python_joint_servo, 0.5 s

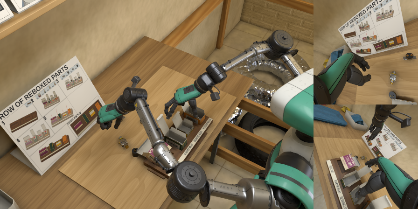R joints 125 33 -96 107 88 -57 45, 498 46 1048, 0 10 -99, 80 59 6, 93, tips 15 -7 124, 24 101 126, 6 101 125, -10 40 66, -21 40 59. L joints 119 35 -97 69 72 -79 59, 691 241 1051, 0 -1 -100, -91 -42 1, 16, tips 15 -31 125, 24 -62 125, 6 -62 125, -10 -40 66, -21 -39 60. Torso joints 199. Base. Camera 119 802 2009, 37 -57 -73, -83 -55 0
right.servo_j([2.176, 0.570, -1.677, 1.862, 1.537, -0.993, 0.786])
right.gripper.move(0.093)
right.move_thumb(0.015, -0.007, 0.124)
right.move_index(0.024, 0.101, 0.126)
right.move_middle(0.006, 0.101, 0.125)
right.move_ring(-0.010, 0.040, 0.066)
right.move_little(-0.021, 0.040, 0.059)
left.servo_j([2.069, 0.619, -1.686, 1.199, 1.249, -1.380, 1.024])
left.gripper.move(0.016)
left.move_thumb(0.015, -0.031, 0.125)
left.move_index(0.024, -0.062, 0.125)
left.move_middle(0.006, -0.062, 0.125)
left.move_ring(-0.010, -0.040, 0.066)
left.move_little(-0.021, -0.039, 0.060)
torso.move(0.199)
base.move(0.000, 0.000, 0.000)

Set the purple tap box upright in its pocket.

right.servo_j([1.904, 0.229, -1.494, 1.272, 1.976, -1.110, -0.314])
right.gripper.move(0.094)
right.move_thumb(0.015, -0.007, 0.125)
left.servo_j([2.070, 0.621, -1.685, 1.201, 1.249, -1.380, 1.024])
left.move_thumb(0.015, -0.031, 0.124)
